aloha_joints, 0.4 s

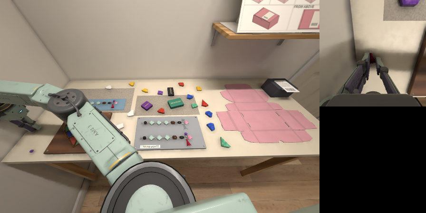R joints -30 96 -90 44 -86 94 -95, 647 548 802, 1 0 -100, -18 -98 0, 15. Torso joints 563. Base. Head -11 49. Camera 233 -15 1290, 65 -13 -75, -20 -98 0
[-0.528, 1.676, -1.573, 0.775, -1.502, 1.642, -1.659, 0.12, 0.563, 0.000, 0.000, 0.000, -0.198, 0.847]

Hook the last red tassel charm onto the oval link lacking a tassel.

[-0.479, 1.720, -1.550, 0.843, -1.478, 1.682, -1.635, 0.11, 0.563, 0.000, 0.000, 0.000, -0.197, 0.846]
